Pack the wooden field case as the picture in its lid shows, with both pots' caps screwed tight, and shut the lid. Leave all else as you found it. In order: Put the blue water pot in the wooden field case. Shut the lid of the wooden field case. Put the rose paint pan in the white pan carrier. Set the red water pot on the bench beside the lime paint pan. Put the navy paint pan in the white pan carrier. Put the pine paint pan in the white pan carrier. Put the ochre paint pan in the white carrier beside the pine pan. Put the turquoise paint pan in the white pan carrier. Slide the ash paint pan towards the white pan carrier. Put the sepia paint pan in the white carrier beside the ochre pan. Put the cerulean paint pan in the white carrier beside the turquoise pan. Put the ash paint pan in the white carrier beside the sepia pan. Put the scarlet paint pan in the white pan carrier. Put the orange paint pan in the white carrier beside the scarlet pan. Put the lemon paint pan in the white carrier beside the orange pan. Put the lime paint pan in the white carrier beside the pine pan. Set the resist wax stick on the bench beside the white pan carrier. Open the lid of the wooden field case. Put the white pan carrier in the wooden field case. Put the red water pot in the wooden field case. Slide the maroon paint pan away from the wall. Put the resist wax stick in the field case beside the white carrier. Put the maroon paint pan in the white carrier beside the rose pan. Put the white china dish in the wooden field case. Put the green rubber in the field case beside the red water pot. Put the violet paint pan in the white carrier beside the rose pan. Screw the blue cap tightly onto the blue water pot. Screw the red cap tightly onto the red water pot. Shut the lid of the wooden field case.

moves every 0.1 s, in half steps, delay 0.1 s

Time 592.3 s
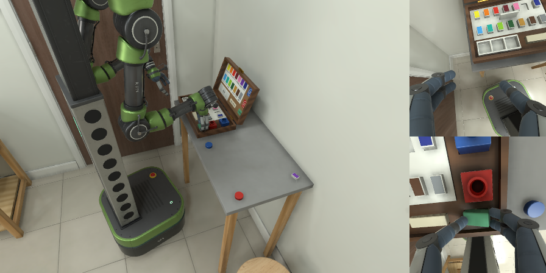C543 R502711500500600501534500406035t500475644i512527646m488527646e436662438 L451697561547587516512512401078t500548645i512453647m488453646e359654511

R562438442t500511497i500491498m500491498
R585460419t500508498i500493499m500493499
R594488411t500507499i500494499m500495499
R590526413497498500500t500505499i500496499
R579556424t500504500i500497500m500497500
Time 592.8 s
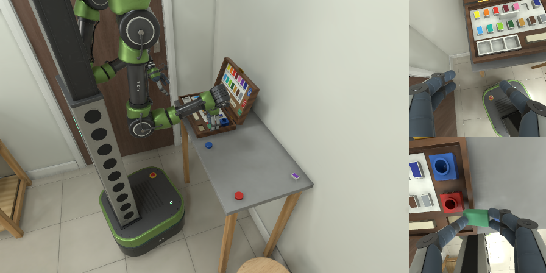C543 R519705486500600501534501406035t500474645i512526646m488527646e443663445 L451697561547587516512512401078t500548645i512453647m488453646e359654511

R552572449t500503500i500498500m500498500
R526572472t500502500i500499500m500499500
R509552489t500501500
R501532496i500499500m500499500
R498516499t500500499
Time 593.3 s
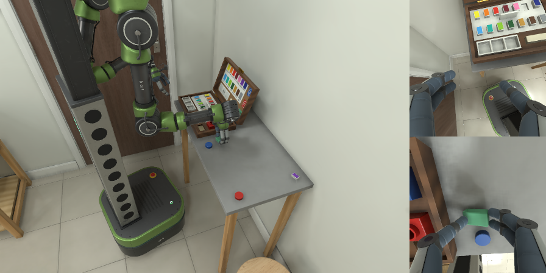C543 R526717479500600500535500406036t500474645i512527646m488527646e447663447 L451697561547587516512512401078t500548645i512453647m488453646e359654511

R498514499t500499500i500499500m500499500
Ri500499500m500499500
Rt500500501i500497499m500498499
Rt500501501i500496499m500496499
Rt500502501
Ri500495499m500495499
